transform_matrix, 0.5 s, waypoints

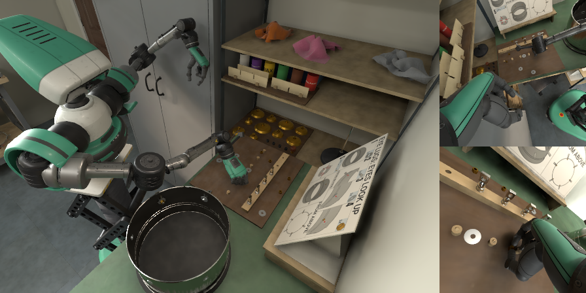R 563 79 9, 0 -1 -100, 77 -64 1, 2, tips 18 34 106, 18 58 108, 7 44 67, -9 40 59, -21 39 54. L 318 354 327, -29 -19 -94, -94 22 25, 17, tips 15 -24 124, 15 -70 126, 6 -43 74, -10 -40 66, -21 -39 59. Base. Camera 598 -590 833, -13 72 -68, 98 17 0
right matrix: 0.643 0.766 0.004 0.563 0.766 -0.643 -0.007 0.079 -0.003 0.007 -1.000 0.009; gripper: 0.002; thumb: 0.018 0.034 0.106; index: 0.018 0.058 0.108; middle: 0.007 0.044 0.067; ring: -0.009 0.040 0.059; little: -0.021 0.039 0.054
left matrix: -0.160 -0.943 -0.291 0.318 -0.957 0.221 -0.188 0.354 0.241 0.248 -0.938 0.327; gripper: 0.017; thumb: 0.015 -0.024 0.124; index: 0.015 -0.070 0.126; middle: 0.006 -0.043 0.074; ring: -0.010 -0.040 0.066; little: -0.021 -0.039 0.059
base: 0.000 0.000 0.000

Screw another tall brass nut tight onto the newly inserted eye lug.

right matrix: 0.643 0.766 0.003 0.562 0.766 -0.643 -0.007 0.080 -0.003 0.007 -1.000 0.013; gripper: 0.000; thumb: 0.018 0.040 0.103; index: 0.019 0.051 0.105; middle: 0.007 0.044 0.063; ring: -0.010 0.041 0.057; little: -0.021 0.040 0.052
left thumb: 0.015 -0.025 0.124; index: 0.015 -0.070 0.125; ring: -0.010 -0.041 0.066
